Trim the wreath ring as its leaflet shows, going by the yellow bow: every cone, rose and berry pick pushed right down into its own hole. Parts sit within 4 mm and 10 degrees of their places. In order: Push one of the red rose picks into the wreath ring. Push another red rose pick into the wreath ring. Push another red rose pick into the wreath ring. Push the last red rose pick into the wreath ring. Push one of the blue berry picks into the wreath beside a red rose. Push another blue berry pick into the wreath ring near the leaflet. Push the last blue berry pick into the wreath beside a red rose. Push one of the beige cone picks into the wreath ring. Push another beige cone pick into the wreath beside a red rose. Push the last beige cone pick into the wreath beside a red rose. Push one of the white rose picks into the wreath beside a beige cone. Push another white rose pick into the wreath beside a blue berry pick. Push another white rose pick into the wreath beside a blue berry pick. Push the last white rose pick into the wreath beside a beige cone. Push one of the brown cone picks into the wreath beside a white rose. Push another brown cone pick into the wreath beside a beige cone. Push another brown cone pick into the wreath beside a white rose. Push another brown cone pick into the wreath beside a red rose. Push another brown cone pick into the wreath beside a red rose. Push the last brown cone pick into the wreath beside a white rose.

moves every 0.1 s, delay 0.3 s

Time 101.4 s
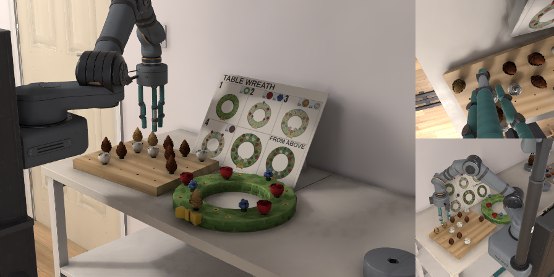C517 R457635717500600499596500473045e448529669

R499522499
R500523500
R500521500
R500516500501500500481
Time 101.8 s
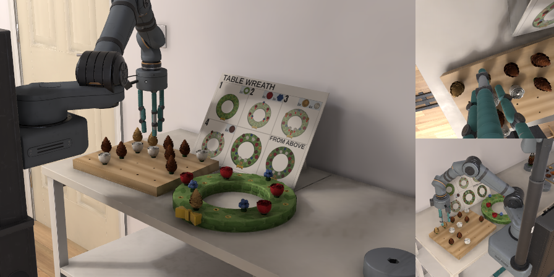C517 R456640717500600500596500473045e448531670

R500509500
R500504500
hold
R500500500
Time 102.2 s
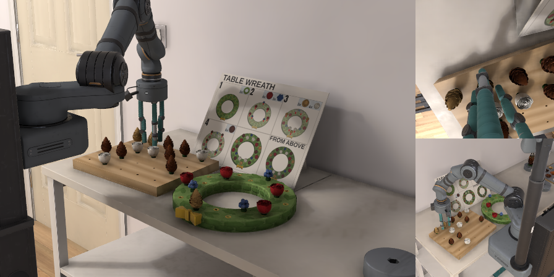C517 R456647717500600500596500473045e448536672

hold
R500500500500500500494
hold
hold
R500490500
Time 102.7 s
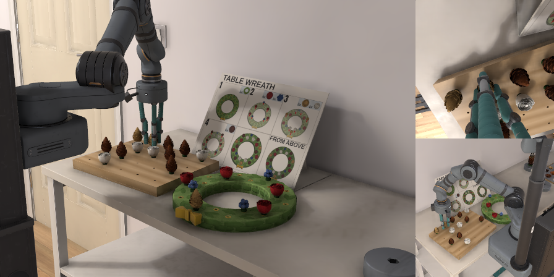C517 R456648717500600500596500473031e449536672

R501479500
R501468498
R503462495
R511460487
R519464476
